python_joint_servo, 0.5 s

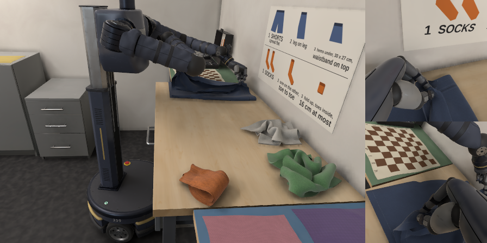R joints 72 -3 -88 122 38 -84 80, 275 194 267, -8 17 -98, 70 71 6, 0, tips 16 36 124, 17 50 125, 7 45 63, -10 43 56, -22 42 51. L joints 59 54 -70 92 68 -32 62, 640 195 224, 11 -67 -74, -99 -16 0, 0, tips 16 -41 124, 17 -56 125, 6 -45 62, -10 -43 56, -22 -42 51. Torso joints 699. Base. Camera 437 -1189 624, -8 89 -45, 99 11 4
right.servo_j([1.257, -0.058, -1.538, 2.138, 0.670, -1.464, 1.389])
right.gripper.move(0.000)
right.move_thumb(0.016, 0.036, 0.124)
right.move_index(0.017, 0.050, 0.125)
right.move_middle(0.007, 0.045, 0.063)
right.move_ring(-0.010, 0.043, 0.056)
right.move_little(-0.022, 0.042, 0.051)
left.servo_j([1.031, 0.948, -1.217, 1.609, 1.185, -0.550, 1.090])
left.gripper.move(0.000)
left.move_thumb(0.016, -0.041, 0.124)
left.move_index(0.017, -0.056, 0.125)
left.move_middle(0.006, -0.045, 0.062)
left.move_ring(-0.010, -0.043, 0.056)
left.move_little(-0.022, -0.042, 0.051)
torso.move(0.699)
base.move(0.000, 0.000, 0.000)

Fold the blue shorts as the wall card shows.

right.servo_j([1.119, -0.174, -1.629, 1.975, 0.525, -1.509, 1.422])
right.move_thumb(0.019, 0.065, 0.111)
right.move_index(0.023, 0.021, 0.109)
right.move_ring(-0.010, 0.042, 0.056)
right.move_little(-0.021, 0.041, 0.051)
left.servo_j([0.952, 0.975, -1.221, 1.541, 1.398, -0.400, 0.880])
left.move_thumb(0.018, -0.070, 0.110)
left.move_index(0.021, -0.031, 0.112)
left.move_middle(0.006, -0.045, 0.063)
left.move_ring(-0.010, -0.042, 0.056)
left.move_little(-0.021, -0.042, 0.051)
